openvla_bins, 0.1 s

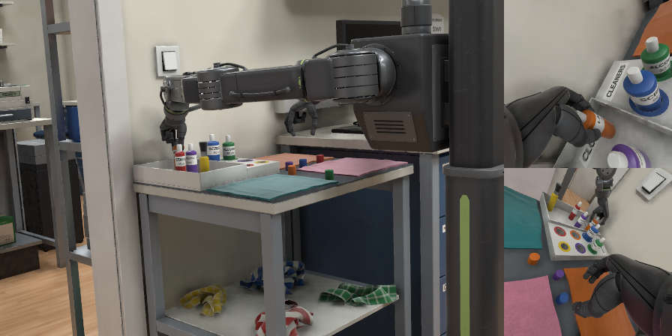R 145 -103 1853, 4 99 15, -100 3 7, 42, tips 13 12 105, 20 66 106, 5 67 105, -9 34 56, -18 33 50. L -202 -47 1806, 5 99 15, 32 13 -94, 25, tips 13 -20 104, 20 -57 105, 5 -58 105, -8 -34 50, -18 -33 44. Base. Camera 1095, -5 -99 -15

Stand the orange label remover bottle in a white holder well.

128 128 128 128 128 128 132 128 128 128 128 128 128 128 128 128 128 128 128 128 128 128 128 122 127 128 128 128 31 128 128 128 128 128 128 128 128 128 128 127 127 128 127 127 128 128 128
